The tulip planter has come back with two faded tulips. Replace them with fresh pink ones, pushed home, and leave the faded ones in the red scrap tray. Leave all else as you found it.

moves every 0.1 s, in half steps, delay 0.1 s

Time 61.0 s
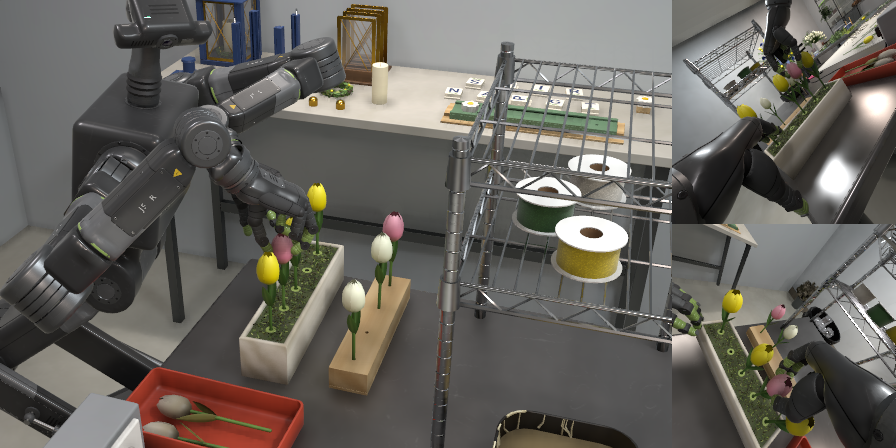C530 R483663524502600499597498525026t514524624i524566625m506564625r490543556l478542551e403663496 L471686578530589466441545567096t515512623i521394624m504393625r487393622l472396602e493642671

Rt500499500m500501500
Rt500499500i500502500m500502500
Rt500498500i500502500m500502500
Rt500495500i500507500m500508500r500499501l500499501
Rt501490500i500512500m500513500r500499502
Rt501493500r500498506l501498505
Rr500499504l501499503
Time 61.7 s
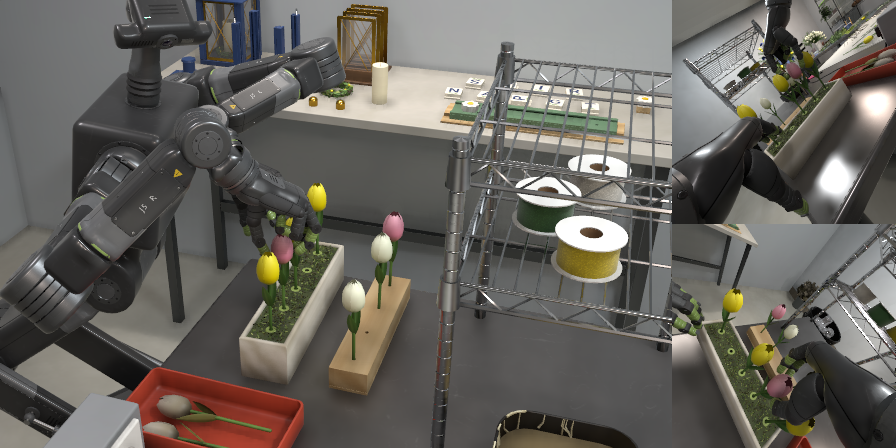C530 R483663524502600499597498525041t514518624i524574626m506573625r490542557l478541552e403663496 L471686578530589466441545567096t515512623i521394624m504393625r487393622l472396602e493642671

Rr500499507l501499506
Rr500499505
Rr500499503l500499504
Rr500500501
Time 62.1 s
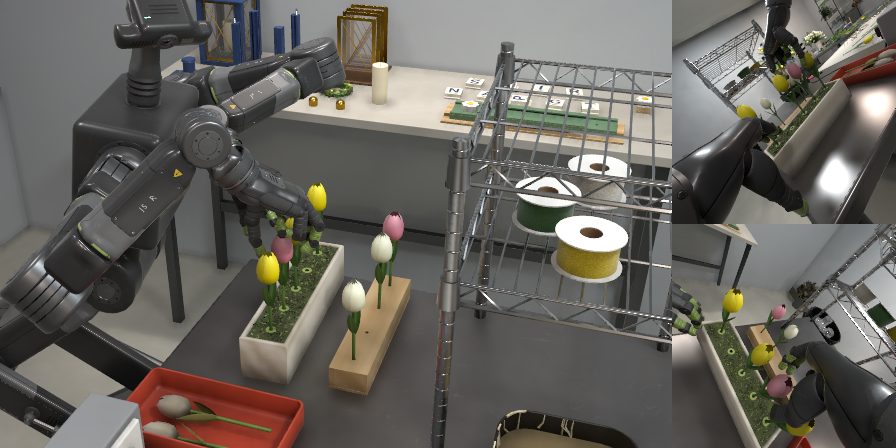C530 R483663524502600499597498525051t515514624i524580625m506579625r490540565l479539558e403663496 L471686578530589466441545567096t515512623i521394624m504393625r487393622l472396602e493642671

Rr500500501
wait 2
R499486502t500497500i500503500m500503500
R496472501
R499458502
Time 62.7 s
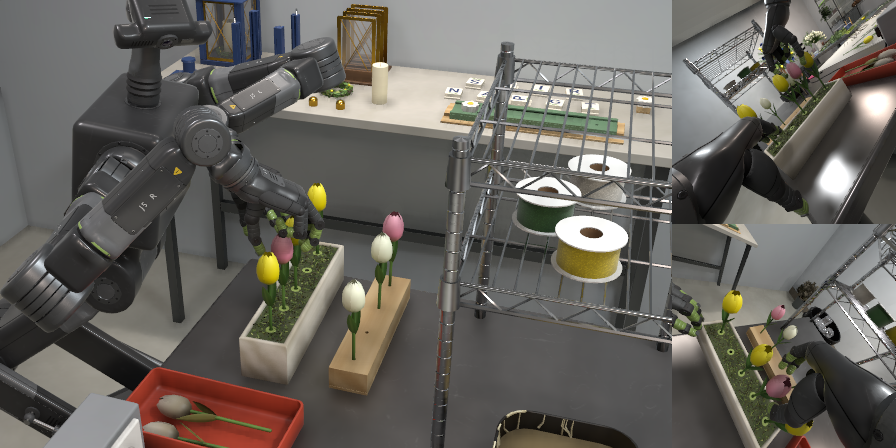C530 R483661524502600499597498525053t515513624i524581625m506581625r490540566l478539560e403663496 L471686578530589466441545567096t515512623i521394624m504393625r487393622l472396602e493642671

R503450503
R520452507501500502500e536468503
R538460511e543464507
R552476515501500504500
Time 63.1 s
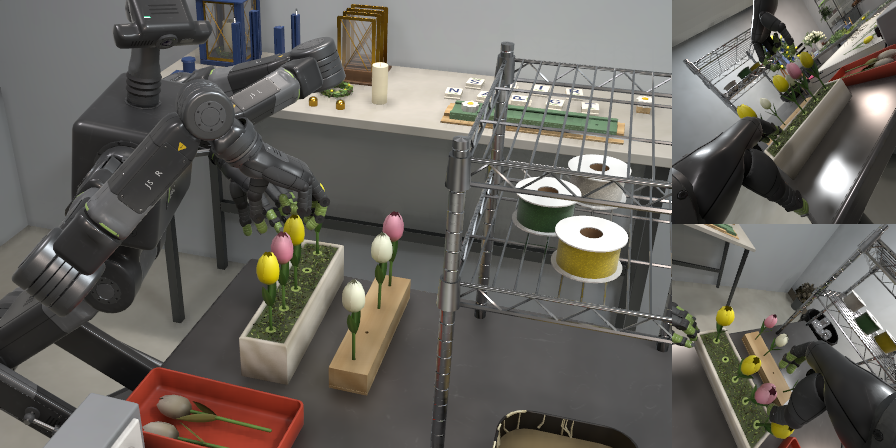C530 R485653524502600500597498525056t515511624i524582625m506582625r490540566l478539560e408657497 L471686578530589466441545567096t515512623i521394624m504393625r487393622l472396602e493642671

R555484520
R553494529
R551500536
R548502541
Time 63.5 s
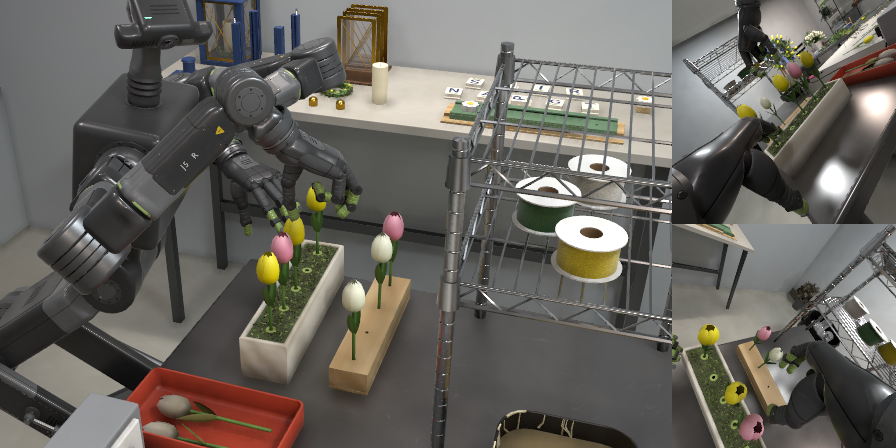C530 R498650529500600500597500525056t515511624i524582625m506582625r490540566l478539560e417649499 L471686578530589466441545567096t515512623i521394624m504393625r487393622l472396602e493642671

R545504544
R541504545
R541506545e537488513
R543508544
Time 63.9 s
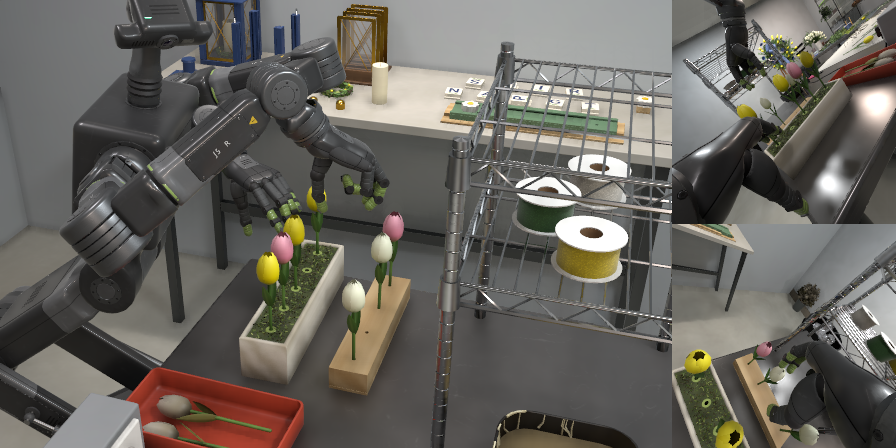C530 R508651538500600500597500525056t515511624i524582625m506582625r490540566l478539560e425644502 L471686578530589466441545567096t515512623i521394624m504393625r487393622l472396602e493642671

R545510544
R544510542
R543514538
R540518535
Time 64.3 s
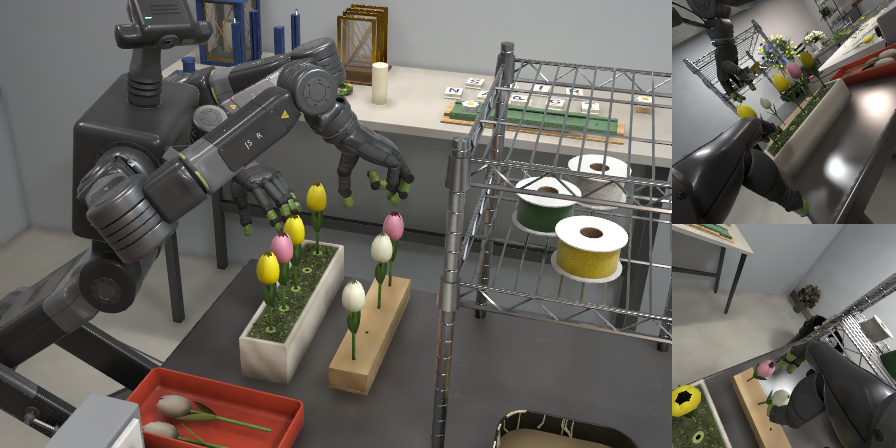C530 R518654547500600500597500525056t515511624i524582625m506582625r490540566l478539560e433640505 L471686578530589466441545567096t515512623i521394624m504393625r487393622l472396602e493642671

R535522530
R527520522
R519514516
R508506508
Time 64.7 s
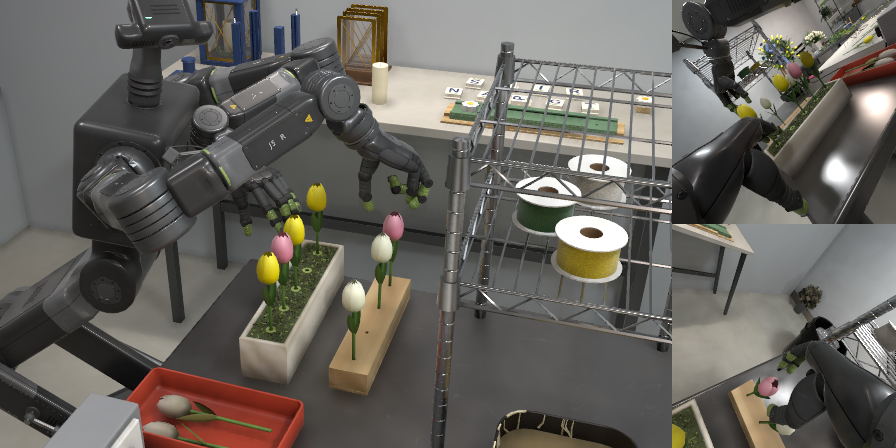C530 R525659552500600500597500525056t515511624i524582625m506582625r490540566l478539560e439639509 L471686578530589466441545567096t515512623i521394624m504393625r487393622l472396602e493642671

hold
hold
hold
R499502504t500504500i500497500m500498500
R499510504i499499500m500499500
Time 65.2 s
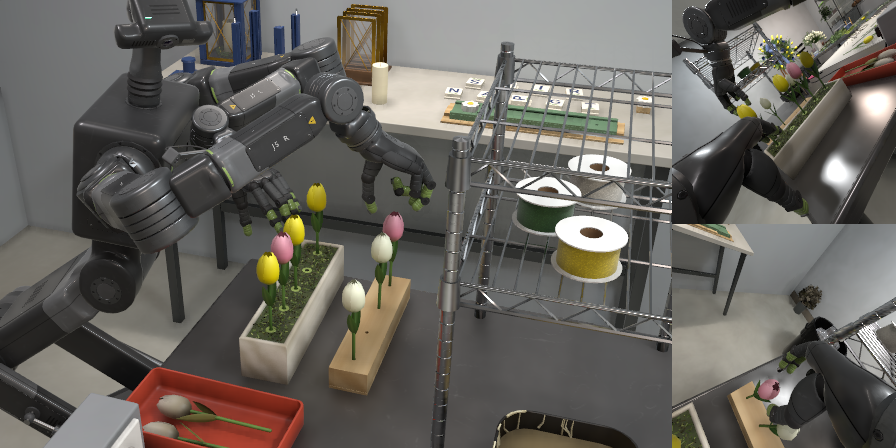C530 R526659552500600500597500525056t515511624i524582625m506582625r490540566l478539560e440639509 L471686578530589466441545567096t515512623i521394624m504393625r487393622l472396602e493642671

R499518502t501511500i499495500m500496500r500500498l501501498
R498524501t500500501i500499500m501500500r500501500l501500500
R498528501t500507500i500495500m500496500r500500499l500500499e500520492
R498528501t500497500i500499500m500499500r500500501l500500501
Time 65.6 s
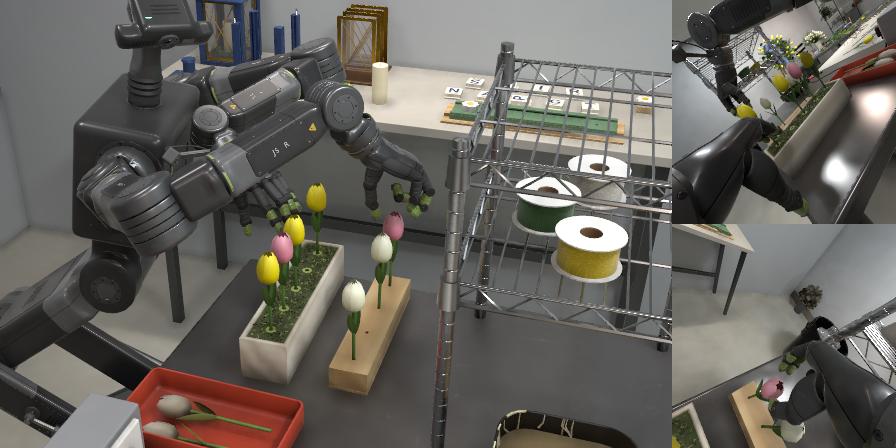C530 R526663552500600500597500525046t515518624i523579625m506580625r490540565l479539559e440640508 L471686578530589466441545567096t515512623i521394624m504393625r487393622l472396602e493642671

R499520502
R497514503t500496500i500501500
hold
hold
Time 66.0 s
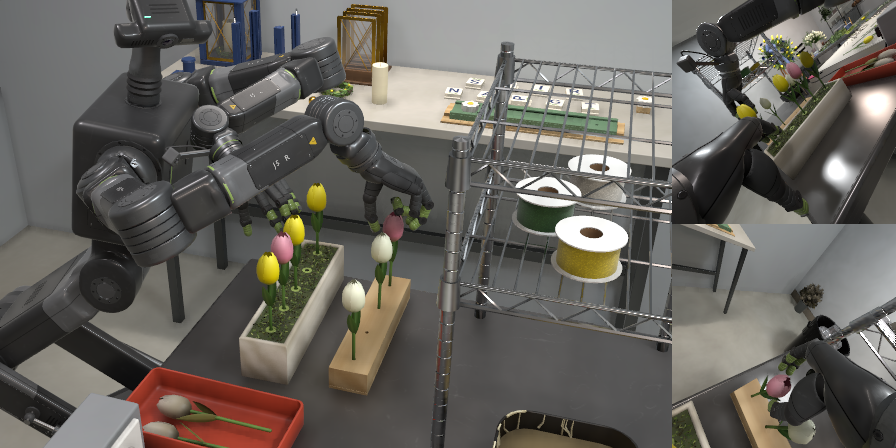C530 R526669552500600500597500525047t515516624i523578626m506578625r490540566l479539560e439643507 L471686578530589466441545567096t515512623i521394624m504393625r487393622l472396602e493642671

hold
Rt500505500i500495500m500495500
hold
Rt500505500i500495500
Rt500504500i500495500m500496500
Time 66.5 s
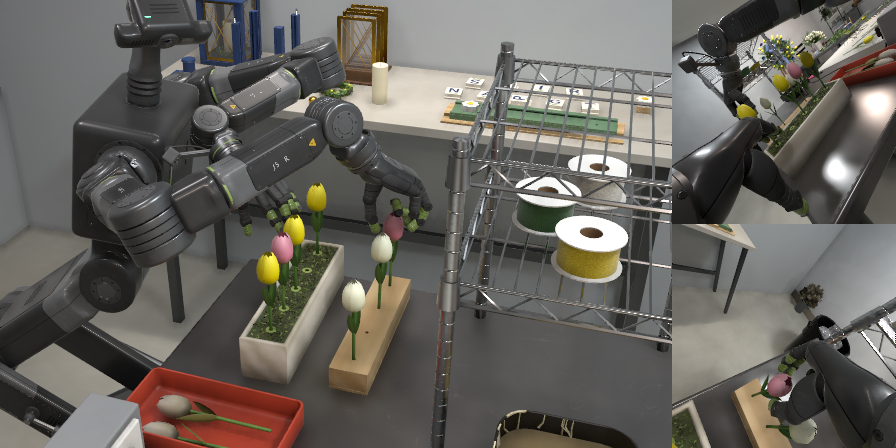C530 R526669552500600500597500525040t515519624i523574626m506575625r490540566l479539560e439643507 L471686578530589466441545567096t515512623i521394624m504393625r487393622l472396602e493642671

Rt500504500i500495500m500496500
Rt500504500i500495500m500496500
R499498502t500504500i500495500m500496500
Rt500505500i500494500m500496500
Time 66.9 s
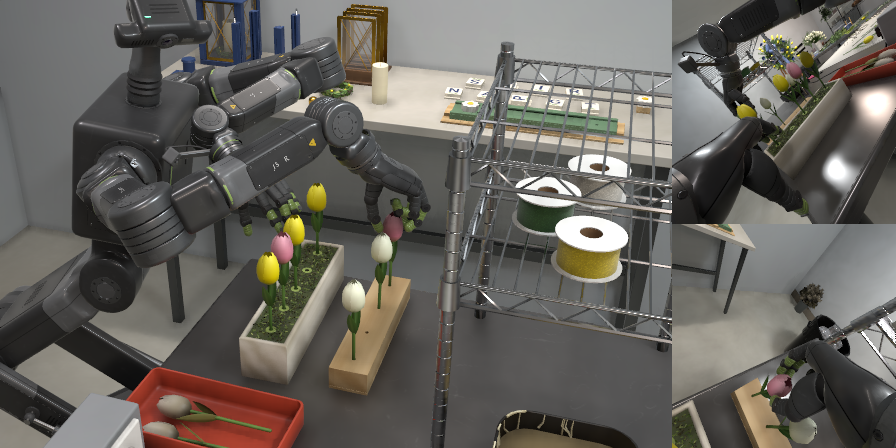C530 R526669552500600500597500525031t515523625i523568626m506570625r490540566l479539560e439643507 L471686578530589466441545567096t515512623i521394624m504393625r487393622l472396602e493642671

Rt500499500i500499500m500496501
Rm500495500
Rt500507499i500495499m500499500
Rt501517496i499491498m500497498r500500498l500500498
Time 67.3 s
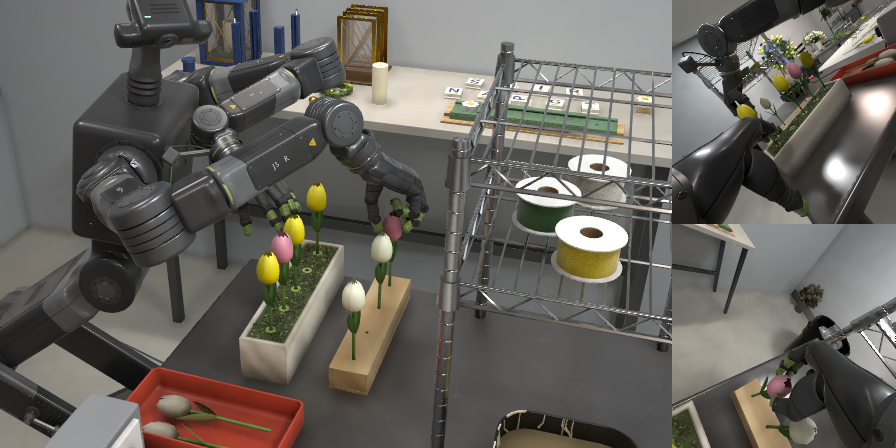C530 R526669552500600500597500525029t515522625i524567626m506566626r490540566l479539560e439643507 L471686578530589466441545567096t515512623i521394624m504393625r487393622l472396602e493642671

Rt501520495i499490497m500496497r500500497
Rm500494497r500500497l501500497
Rt503517496i498489497r500500497
Rm500493498r500500497l501501498
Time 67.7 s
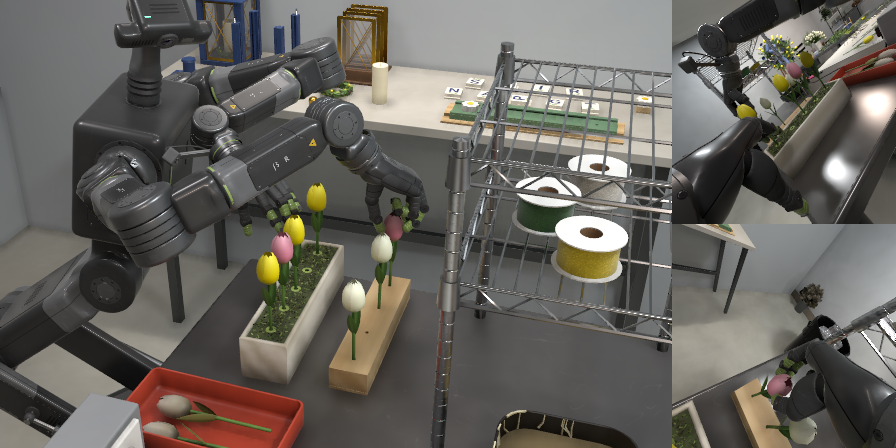C530 R526669552500600500597500525025t514526624i524566626m506566625r490540563l479539557e439643507 L471686578530589466441545567096t515512623i521394624m504393625r487393622l472396602e493642671

Rt503518496r500500497l500500498
Rt503518495i498488497r500500497l500500498
Rt503519495l500500498
R499496502m499492497r500501497l500501498
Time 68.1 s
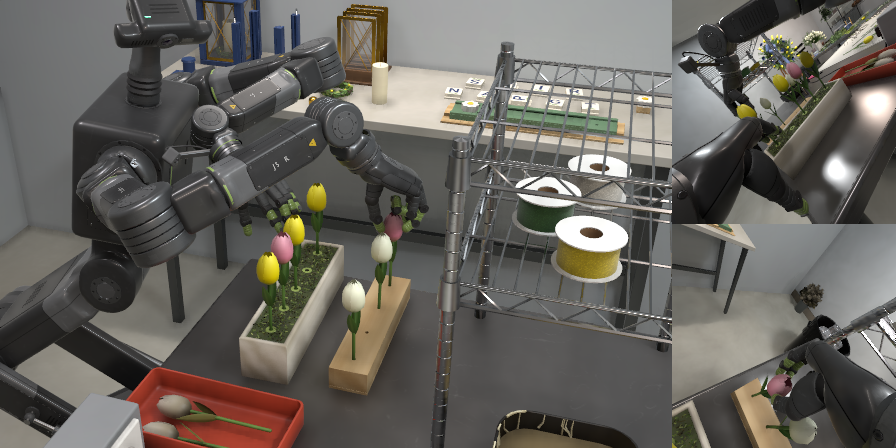C530 R526669552500600500597500525025t514526625i524566626m506566625r490540560l479540555e439643507 L471686578530589466441545567096t515512623i521394624m504393625r487393622l472396602e493642671

R499492502t503520494l500501498
R499488502i498487496l500501498
R499486502r499501499
R499484502t503521494l500501499
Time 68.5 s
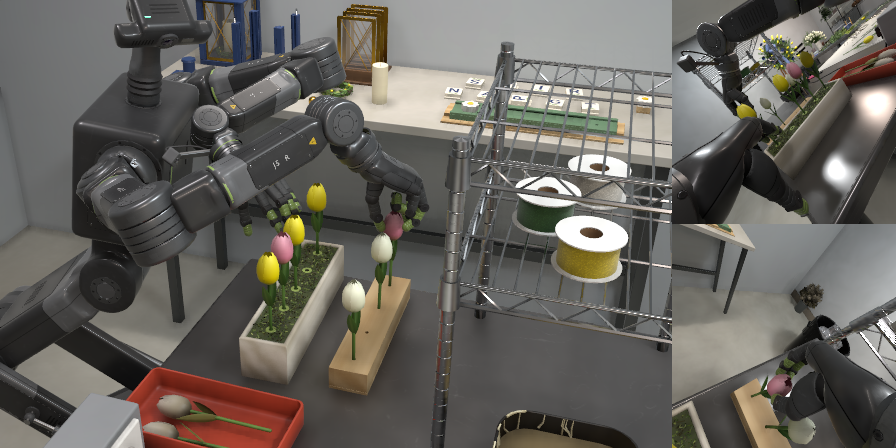C530 R526668552500600500597500525025t515526624i524566626m506566625r490541557l478541552e439643507 L471686578530589466441545567096t515512623i521394624m504393625r487393622l472396602e493642671

R499480502
R499476502i498486496m500492497r500501499
R499474502t504522494
R499474502t504522493m500491496r500501499
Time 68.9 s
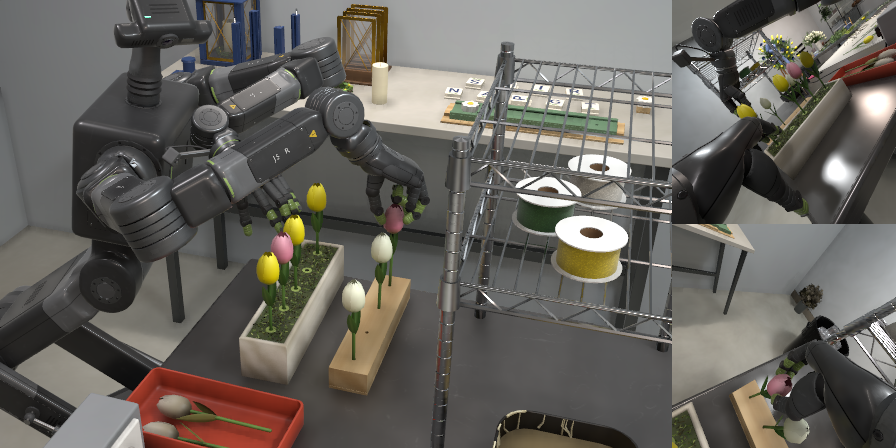C530 R527664552500600500597500525025t515526624i524566626m505566625r490542556l478542551e440641508 L471686578530589466441545567096t515512623i521394624m504393625r487393622l472396602e493642671

R499470502
R498470501
R498472501
R499480502
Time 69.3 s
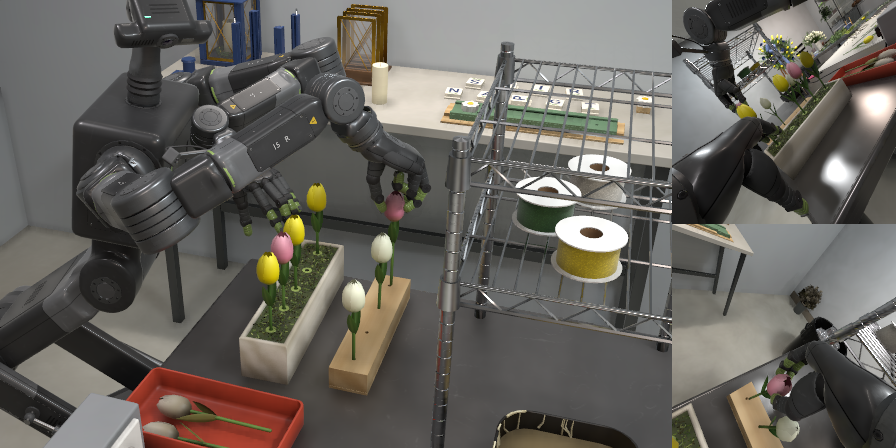C530 R527659552500600500597500525025t515526624i524566626m506565625r490543556l478542551e440639509 L471686578530589466441545567096t515512623i521394624m504393625r487393622l472396602e493642671

R497488503
hold
hold
R499498502
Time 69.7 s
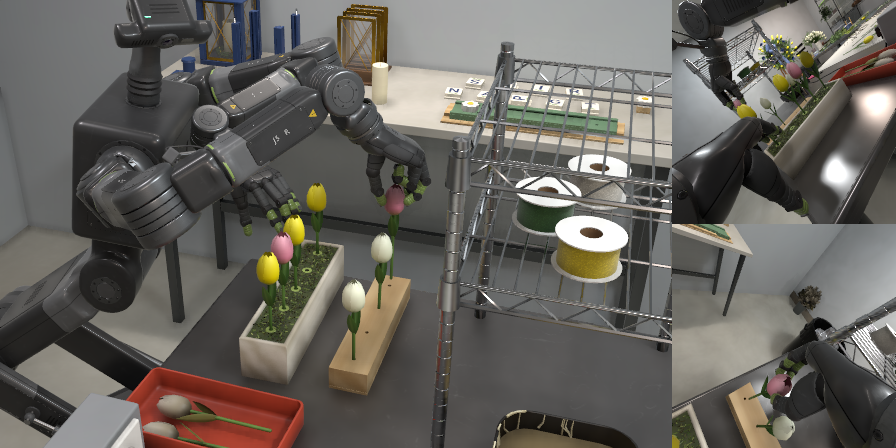C530 R527656552500600500597500525024t515526624i524566626m506565625r490543556l478542551e441638510 L471686578530589466441545567096t515512623i521394624m504393625r487393622l472396602e493642671

hold
hold
R499498502t502522493i498485495m500492497
hold
R499498502
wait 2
